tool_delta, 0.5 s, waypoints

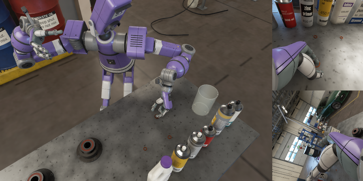R -335 442 629, 96 -8 -27, -25 18 -95, 96, tips 15 -12 123, 21 106 124, 4 106 125, -13 107 122. L 105 871 571, -60 79 -16, -57 -27 78, 14, tips 15 -26 125, 15 -66 125, 6 -44 74, -10 -40 66. Camera 1843, 0 77 64, 100 0 0

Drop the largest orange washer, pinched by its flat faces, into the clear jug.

R500500500500500500500 L452512477497497502504t500500499i497492501m500500500r500500500
